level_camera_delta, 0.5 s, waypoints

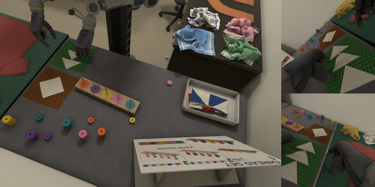R -407 673 669, 32 94 -11, -34 0 -94, 28, tips 15 17 124, 15 76 125, 6 44 74, -10 40 66, -21 39 59. L -241 715 624, -3 99 -10, 33 10 94, 30, tips 15 -15 125, 15 -76 125, 6 -43 74, -10 -41 66, -21 -39 60. Base. Camera 740, 8 87 49, 100 -9 0

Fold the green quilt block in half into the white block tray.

R500500500500500500501t500500500i500500500m500500500r500500500l500500500 L497510491511500497499t500498499i500500500m500500500r500500499l500500500 B500500500
